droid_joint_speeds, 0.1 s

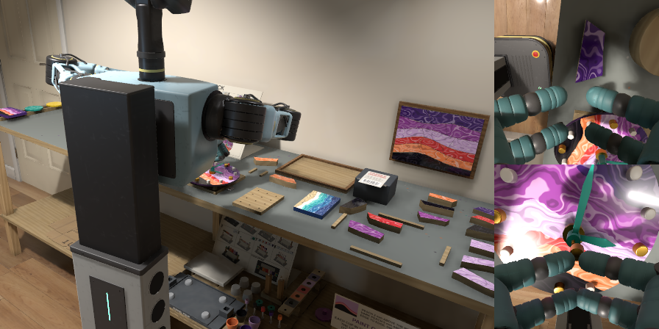R joints 74 7 -85 85 -106 92 -17, 430 51 83, -1 -1 -100, 8 -100 1, 2, tips 19 -9 109, 19 9 109, -19 6 108, -19 -6 107. L joints 103 65 -109 124 -90 81 58, 396 236 126, 0 0 -100, 100 0 0, 14, tips 19 15 109, 19 -15 109, -19 -15 109, -19 15 109. Torso joints 727. Base. Camera -782 -626 649, 85 38 -38, 42 -91 4

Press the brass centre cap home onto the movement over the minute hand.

[0.00, 0.00, 0.00, 0.00, 0.00, 0.00, 0.00, 1.00, 0.000, 0.000, 0.000, 0.000, 0.000, 0.000, 0.000, 0.000, 0.000, 0.000, 0.000, 0.000, 0.00, 0.00, 0.00, 0.00, 0.00, 0.00, 0.00, 0.87, 0.000, 0.000, 0.000, 0.000, 0.000, 0.000, 0.000, 0.000, 0.000, 0.000, 0.000, 0.000, 0.000, 0.000, 0.000, 0.00]
